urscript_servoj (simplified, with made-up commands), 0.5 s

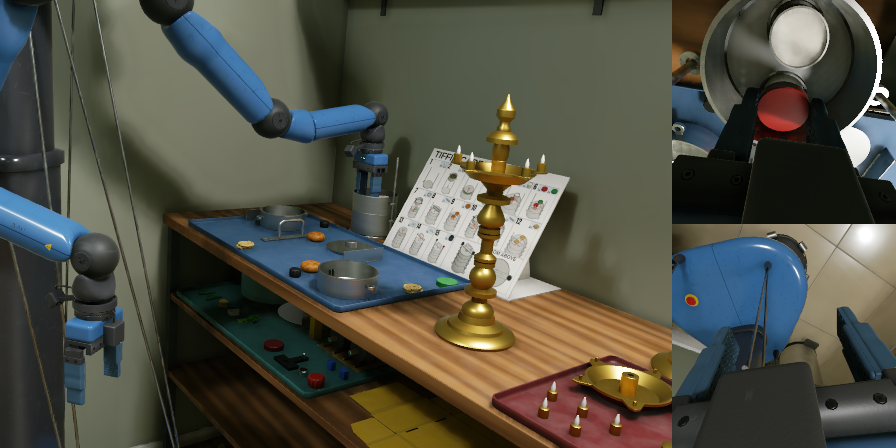R joints 0 -36 111 0 -74 0, 190 -217 748, 0 0 -100, 0 -100 0, 94. L joints 49 41 58 0 -99 1, 469 657 952, 1 1 -100, 76 -65 0, 46. Torso joints 743. Base. Camera 785 -1124 1308, -21 95 -24, 97 24 8
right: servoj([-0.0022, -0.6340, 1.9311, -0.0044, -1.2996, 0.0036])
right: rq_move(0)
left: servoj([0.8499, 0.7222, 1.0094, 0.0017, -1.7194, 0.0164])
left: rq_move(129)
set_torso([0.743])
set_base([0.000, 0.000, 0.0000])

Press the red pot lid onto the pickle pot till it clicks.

right: servoj([-0.0157, -0.6320, 1.9334, -0.0061, -1.3053, 0.0176])
left: servoj([0.8502, 0.7270, 0.9777, 0.0026, -1.6999, 0.0162])
left: rq_move(156)
set_base([0.000, 0.000, 0.0003])
